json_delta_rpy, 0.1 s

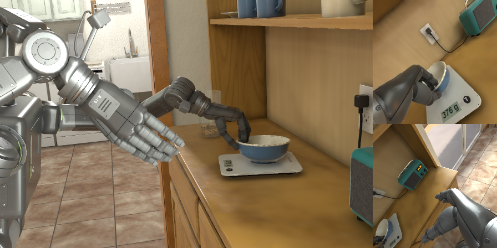R 390 -378 252, 58 62 -53, 45 -78 -43, 96, tips 15 -12 123, 21 106 124, 4 106 125, -13 107 122, -28 104 102. L 656 6 77, 32 -10 -94, -89 30 -34, 4, tips 16 -33 125, 22 -53 126, 4 -51 124, -12 -49 122, -27 -49 109. Camera 320 -1119 438, 16 96 -24, 98 -18 -7

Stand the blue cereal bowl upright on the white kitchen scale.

{"left": {"position": {"x": 0.2, "y": -0.1, "z": 1.0}, "grip": 0.07, "thumb": {"thumb_x": 0.0, "thumb_y": 1.5, "thumb_z": -0.8}, "index": {"index_x": 0.2, "index_y": -1.2, "index_z": 0.0}, "middle": {"middle_x": 0.0, "middle_y": -1.2, "middle_z": 0.0}, "ring": {"ring_x": 0.0, "ring_y": -1.4, "ring_z": 0.1}, "little": {"little_x": 0.2, "little_y": -2.4, "little_z": -0.3}}}
